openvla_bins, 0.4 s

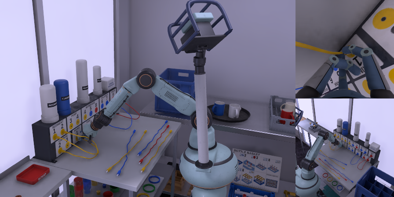R -416 249 1855, -64 53 55, -68 -73 -8, 17, tips 0 28 100, 11 -5 138, -8 -5 138. Base. Camera 889, 2 -94 -33

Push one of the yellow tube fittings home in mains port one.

131 129 127 128 128 128 1 128 128 127 136 130 131 120 130 132 128 128 128
